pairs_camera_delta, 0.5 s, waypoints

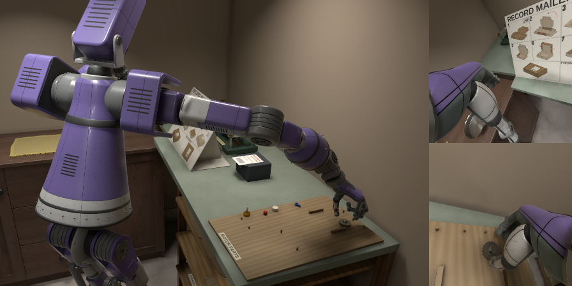R 449 240 1194, -2 92 39, 99 9 -14, 46, tips 15 16 124, 24 78 126, 6 77 125, -10 40 66. L -362 -179 1598, -4 92 39, -33 36 -87, 96, tips 15 12 123, 21 -106 124, 4 -106 125, -13 -107 122. Base. Camera 725, 4 -92 -39

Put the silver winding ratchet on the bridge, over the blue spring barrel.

R: position x=-1 y=+30 z=+13 rotation rx=-0.1 ry=+0.5 rz=+0.2 grip=+1 thumb thumb_x=+0 thumb_y=-1 thumb_z=+0 ring ring_x=+0 ring_y=+0 ring_z=-1 | L: position x=+0 y=+0 z=+0 | base forward=+0 left=+0 turn_left=+0.0
